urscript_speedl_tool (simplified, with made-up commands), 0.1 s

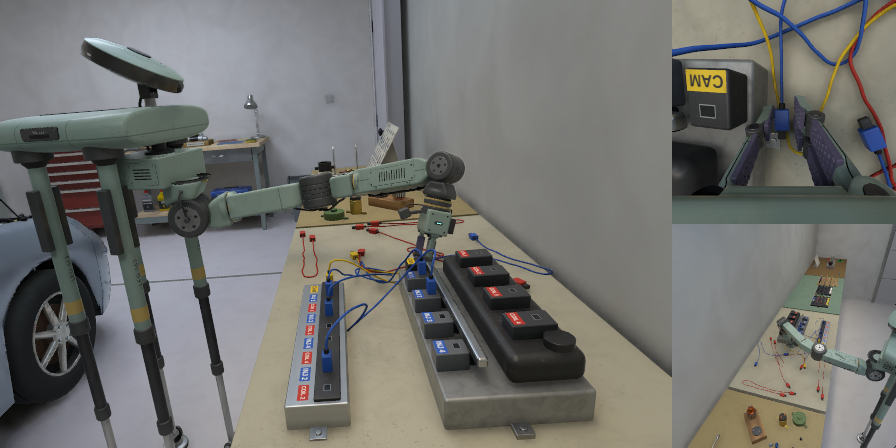R 171 416 952, -27 95 -18, -5 17 98, 25. Base. Camera 447, -2 29 96, 100 8 0

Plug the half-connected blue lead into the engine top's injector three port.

speedl(in_tool([-0.003, 0.029, 0.009, -0.09, -0.01, -0.02]), a=5)
rq_move(202)
set_base([0.000, 0.000, 0.00])
